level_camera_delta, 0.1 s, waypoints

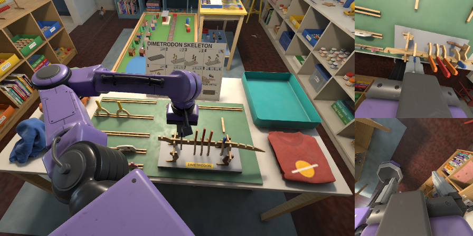R 654 295 -247, 0 100 0, 68 0 -74, 94. L 16 489 340, 0 100 0, 100 0 -7, 5. Base. Head 47 50. Camera 674, 0 77 64, 100 0 0

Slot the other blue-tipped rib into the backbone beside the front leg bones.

R500500500 L500500500500500500495 B500500500 E500500
